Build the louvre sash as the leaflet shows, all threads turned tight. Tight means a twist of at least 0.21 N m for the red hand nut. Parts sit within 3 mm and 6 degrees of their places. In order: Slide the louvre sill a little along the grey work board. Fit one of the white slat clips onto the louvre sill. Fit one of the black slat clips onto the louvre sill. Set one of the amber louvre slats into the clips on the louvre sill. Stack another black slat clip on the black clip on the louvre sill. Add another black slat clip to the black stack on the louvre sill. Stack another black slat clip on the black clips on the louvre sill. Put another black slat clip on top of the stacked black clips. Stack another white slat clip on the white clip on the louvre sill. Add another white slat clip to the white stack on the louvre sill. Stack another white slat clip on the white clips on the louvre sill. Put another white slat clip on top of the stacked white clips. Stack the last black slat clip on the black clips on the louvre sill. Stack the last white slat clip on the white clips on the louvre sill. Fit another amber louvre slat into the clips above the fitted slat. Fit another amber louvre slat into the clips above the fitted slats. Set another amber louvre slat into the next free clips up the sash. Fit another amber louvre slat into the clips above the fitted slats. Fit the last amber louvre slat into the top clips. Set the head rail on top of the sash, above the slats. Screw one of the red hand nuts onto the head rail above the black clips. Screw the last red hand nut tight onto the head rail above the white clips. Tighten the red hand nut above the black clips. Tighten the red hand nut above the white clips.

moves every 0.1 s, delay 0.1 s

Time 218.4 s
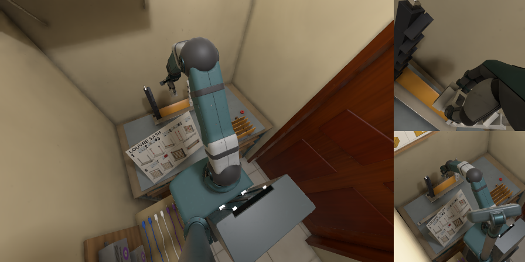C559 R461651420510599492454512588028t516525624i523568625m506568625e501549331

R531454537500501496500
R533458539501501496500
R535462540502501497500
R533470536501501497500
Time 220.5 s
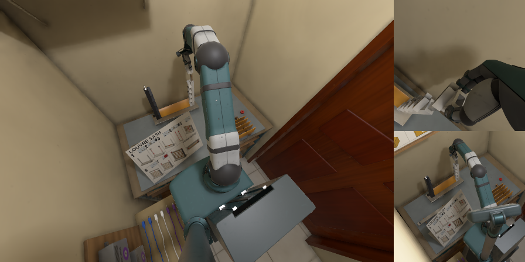C559 R486631448519598495458513590028t516525624i523568625m506568625e509557342

R502518501
R502520501
R501520500502499500500
R501517499505498499500
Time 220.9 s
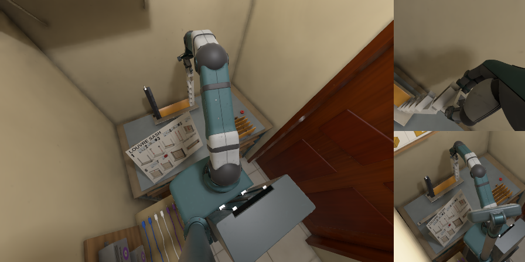C559 R487638448519598495458513590028t515525624i523567625m506568625e509559343

R501515499506497499500
R500514498507497499500
R500513499507497499500
R500512499507497499500
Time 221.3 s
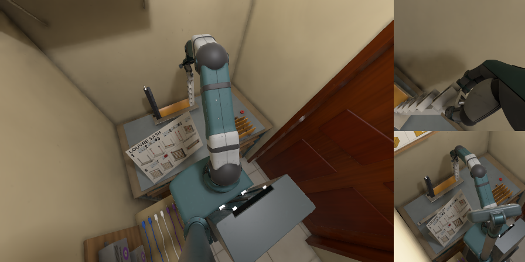C559 R487644448520598503455506589028t515525624i523567625m506568625e509557342

R500510499506497499500t501507499i500497500m500497499
R500506499t499500500i500499500m500501500
R500503500t500498500i500502500m500503500
Rt500496500i500504500m500504500
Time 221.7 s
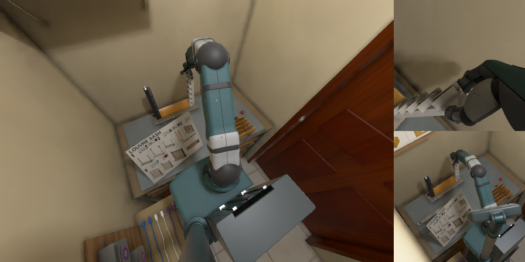C559 R487648448520597511452500588029t515524624i523568625m506568626e509556341

Rt501490500i500511500m500511500
hold
Rt500494500m500507500
Rt500498500m500502500
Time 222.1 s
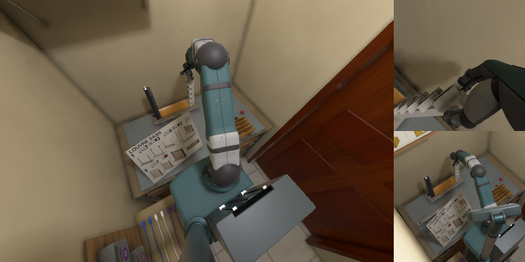C559 R487648448520597511452500588046t515516624i523577625m506578626e509557342

hold
R498492498
R495478496500499500500
R491470490501496499500
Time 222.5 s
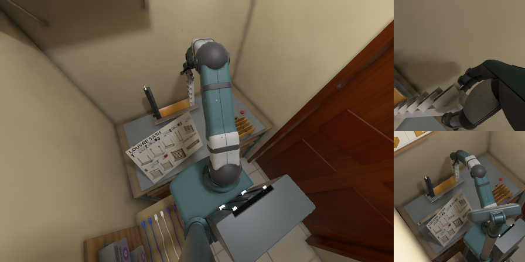C559 R487647448520597511452500588050t515514624i523579625m506580626e509556341

R487473480503492497500
R493486468505490495500t500513500i500488500m500488500
R507502459506490494500
R524517456506493493500t500512500i500488500m500487500
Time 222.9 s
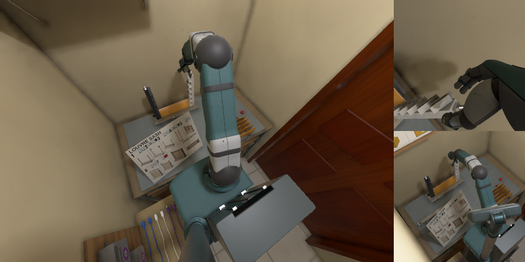C559 R483638440523596517444499583046t515516624i523577625m506578626e509548332

R537528459505496493500t500501500i500498500m500498499
R545535464504498493500t500504499i500498500m500497499
R549538469503500493500t500503500i500495500m500495500
R550539472502501493500t500504500i500495500m500495500
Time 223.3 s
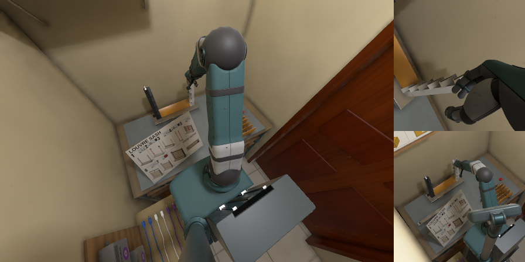C559 R497647424531591527438498578026t515526624i523568625m506567625e514541324

R551540473502502493500t500503500i500496500m500496500
R552541474502503493500
R552542475501504493500t501507498i500496499m500496499
R552542476501504493500t500501500i500499500m500499500
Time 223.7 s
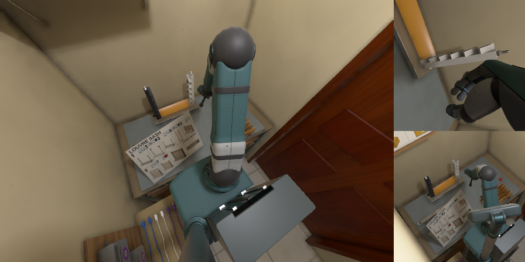C559 R517664413540587530440501580017t515531624i523562625m506562625e519543327

R552542476501504493500t500505499i500497499m500497499
R552542476501505493500t500498500i500501500m500501500
R552541477501505493500t500499501
R551541477501506493500m500502501
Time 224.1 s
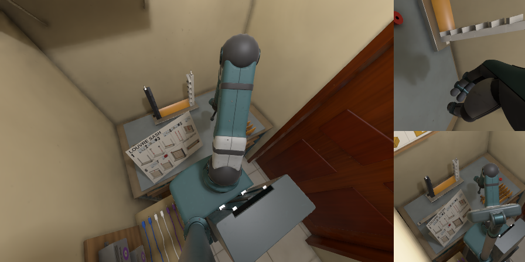C559 R541683402551581528446506584011t516534623i524560625m506560624e530554340

R549540478501506493500
R543535480500505493500
R534527485500504495500
R522516491500503497500
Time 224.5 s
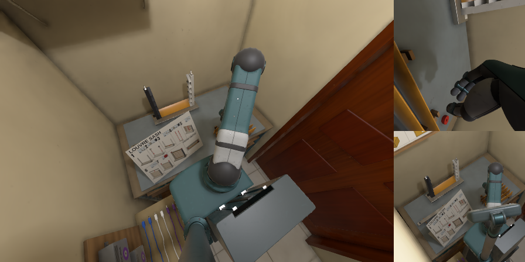C559 R558697394560576525452509587014t515532625i524561625m506561625e540564346

R510507495
R503502498500500499500
hold
hold
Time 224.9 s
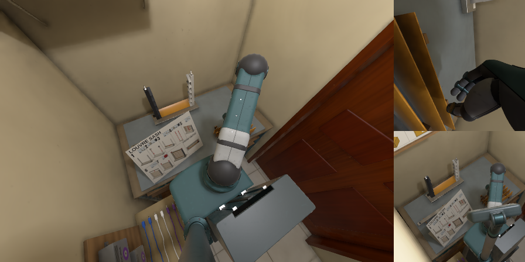C559 R563701391563575523455510589014t515532625i524561625m506561625e544568348

R500507502
R499515503500499499500
R498519503
R498517502500499499500
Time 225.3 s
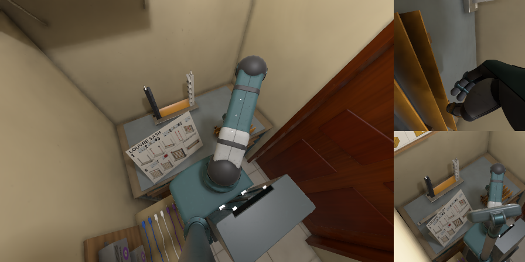C559 R563704392563574524454511588014t515532625i524561625m506561625e544571350

R499515501
R499514500
R500509500
hold
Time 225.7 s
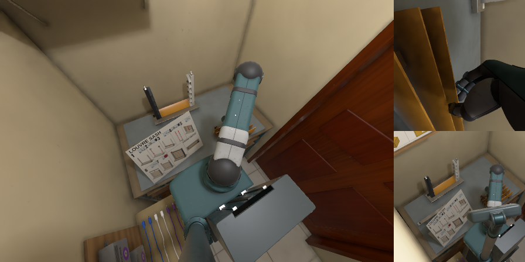C559 R563711392563574524453511588014t515532625i524561625m506561625e545578354

hold
Rt500506500i500497501m500495500
hold
Rt500506500i500495500m500495500
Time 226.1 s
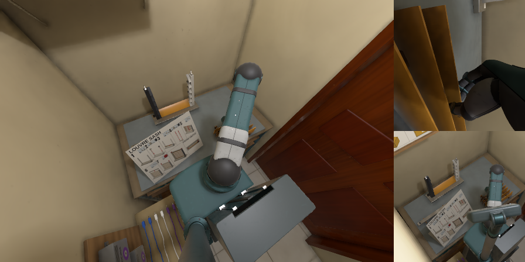C559 R563712392563574524454511588010t515535625i524560626m506559626e545579354

Rt500505500i500493500m500494500
Rt500505500i500494500m500495500
Rt500502499i500498499
Rt500506497i499497498m500498498
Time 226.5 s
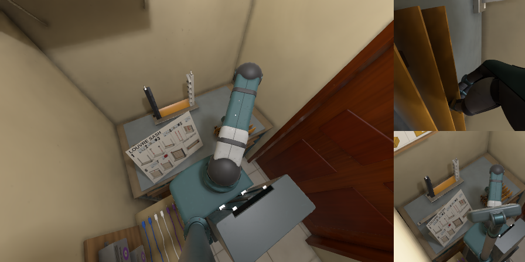C559 R563711393563574524454511588002t515538626i524556627m507554626e545579354

Rt500507497
hold
Rt500505499
hold
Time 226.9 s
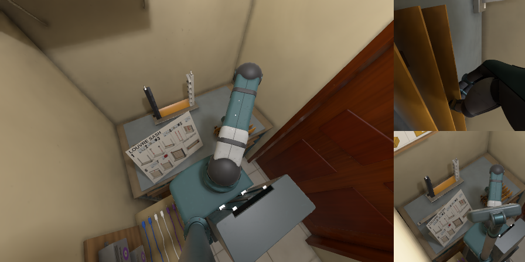C559 R563712392563574524454511588002t516539624i524556626m507555625e545579354

hold
R500483500
R499467500
R497458501501502503500
R493459503501505507500
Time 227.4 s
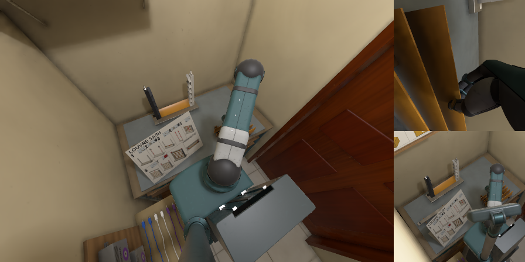C559 R563705392563574524453511588002t516539625i524556626m507555625e544573351

R487465509501510515500
R480472514501516522500
R477478517501521528500
R479484518500525530500
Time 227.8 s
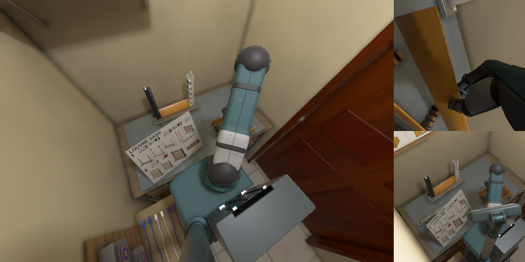C559 R557691396550584518465501594002t516539625i524556626m507555625e539558342

R485493518499527529500
R491501517499527526500
R495508512500521519500
R495512507500513512500
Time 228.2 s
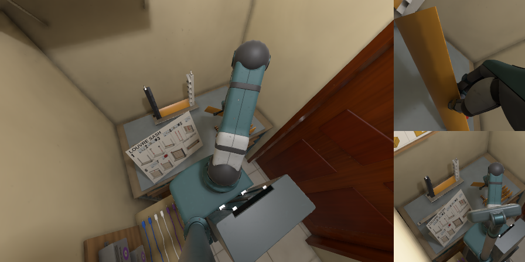C559 R549689403514599504507495600002t516539625i524556626m507555625e536556341

R487516503500504506500
R478520501500498502500
R474523500500495500500
R477526499500495500500
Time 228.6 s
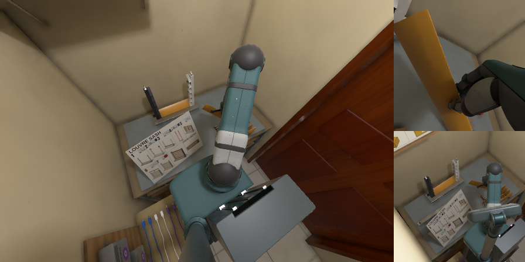C559 R544695404506600503513497599002t515539625i524556626m507555625e535560345

R485529499
R493531499
R498526500500499500500
R499518500
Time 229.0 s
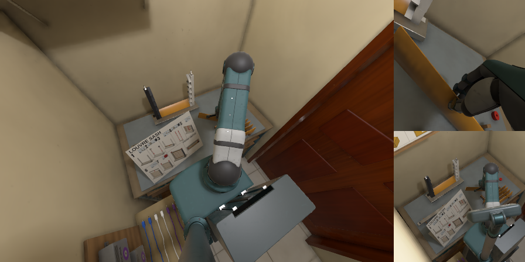C559 R538707404506600503508497600002t515538625i524556626m507555625e533569352

R499508499
R499503499
hold
hold
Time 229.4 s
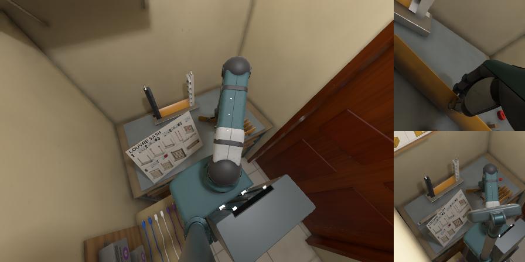C559 R537711404506600503508497600002t515539625i524555625m507555625e533574354

R495487502500499500500t502508497m499497499
R488472504500497500500t502509497i500497499
R476458508500493499500
R465452510499490499500i499496499
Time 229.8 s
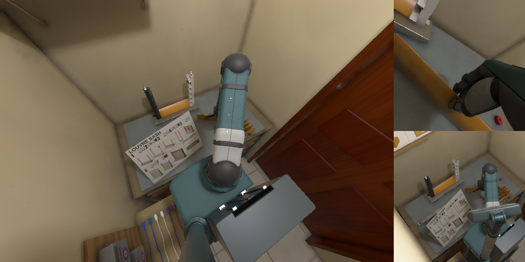C559 R534704405506600503505497600001t516539624i524556626m506555625e531569352

R459448514499488498500m500496498
R457447514499488498500
R456446514500489499500
R455446514500489499500
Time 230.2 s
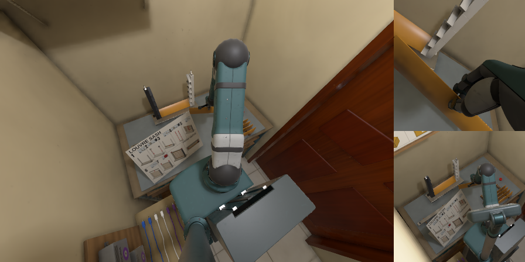C559 R518683410508600503488498599001t516539624i524556626m506555625e522554341

R455446515499489499500
R455447515499489499500
R456447515500490499500
R456447515500490499500
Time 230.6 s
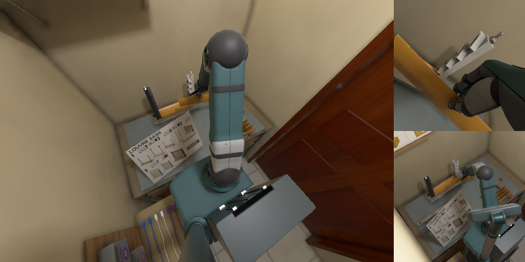C559 R500661416510599504473499596001t516539624i524556626m507555625e516545329

R455448515500490499500
R454449516500491499500
R453450517500491499500
R452451518500491499500
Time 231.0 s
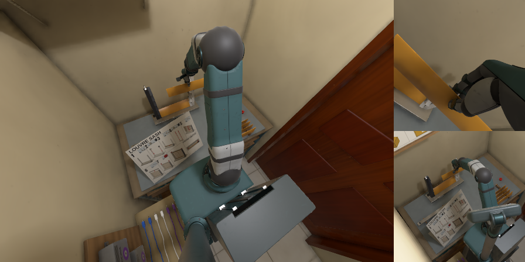C559 R482640423511599505460499592001t516539624i524556626m507555625e511541323

R450456521499492500500
R448462524499494501500
R446474528499496502500
R448488530499497502500
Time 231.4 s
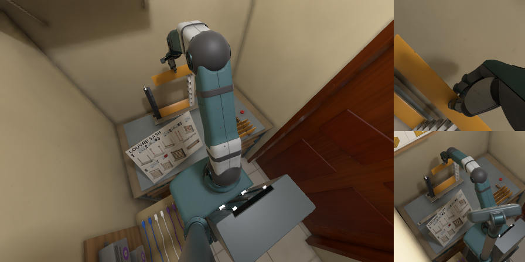C559 R462622432511599505450501587001t516539624i524556626m507555625e505544325

R459510525498498501500
R472529518498499501500
R486545510497500500500
R494555505497500499500
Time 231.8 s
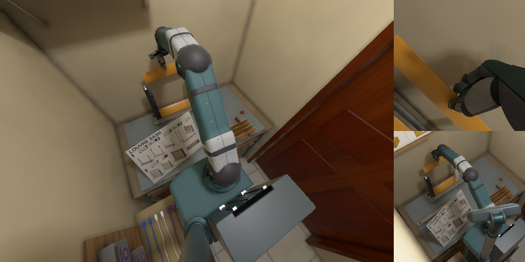C559 R447629441509600502448504586001t516539624i524556626m507555625e497556337

R498560503497500499500
R499560502496500498500
R500558502496500498500
R500555502495500498500
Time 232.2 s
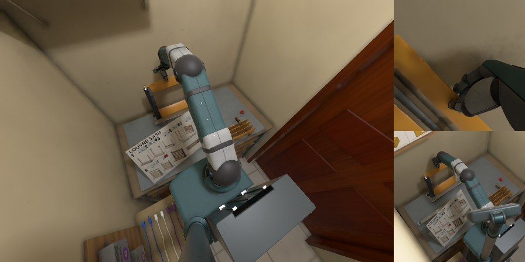C559 R446653442512599495448510585001t516539624i524556626m507555625e493567344

R500548502492500497500t500508498
R500540501489500495500
R500531501487500495500
R501524500488501495500
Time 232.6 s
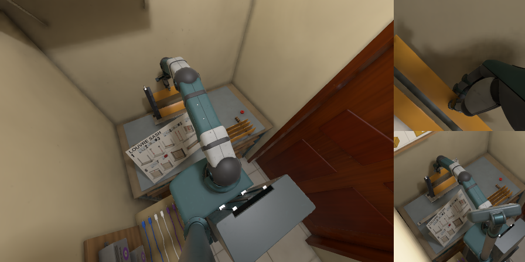C559 R446672442518597483450524583001t515539625i524556626m507555625e490582352

R501513500493501497500
hold
R500499499
hold
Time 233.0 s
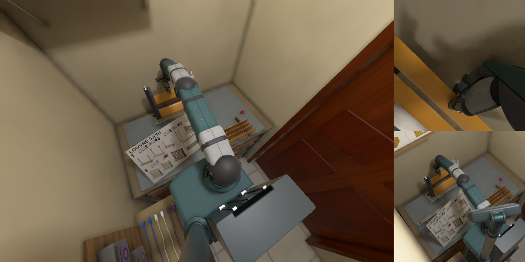C559 R447677442521594474451533581001t515539625i524556626m507555625e488595355

hold
R502503496498499499500
R504507491497499498500
R504509491
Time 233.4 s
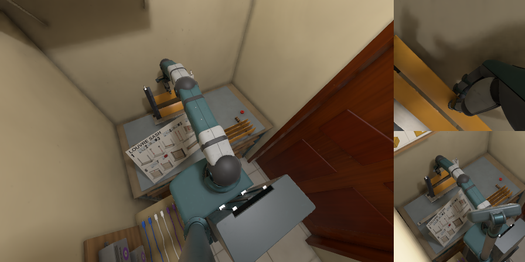C559 R447678440522594473451534580001t515539625i524556626m507555625e488595355

R503509493499500500500
R502508496
R501507497
R501508497
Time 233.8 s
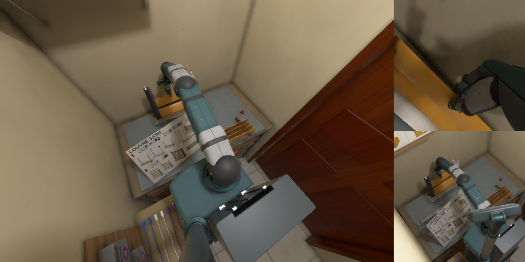C559 R448682438522593472451536580001t515539625i524556626m507555625e488593355

R501508498
R501509501500500500500
R500510503
R500512502
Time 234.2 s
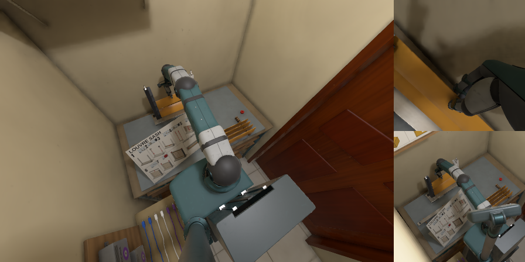C559 R449685438523593472451536580001t515539625i524556626m507555625e488595355

R500513498
R502512495
R504513493
R505513493
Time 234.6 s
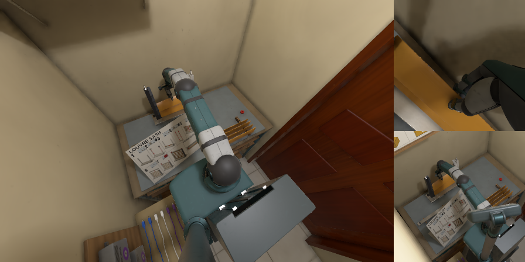C559 R449691436523593472451536580002t515539625i524556626m507555626e488597356

R505512493
R503507495
hold
hold
